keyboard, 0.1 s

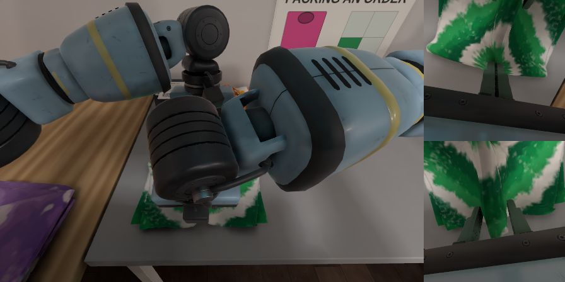R -21 316 183, -1 95 30, 100 1 1, 42. L -17 277 295, 0 98 -17, -100 0 0, 2. Base. Head 0 42. Camera 363, 0 67 74, 100 0 0

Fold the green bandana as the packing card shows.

R> x7 L> z3
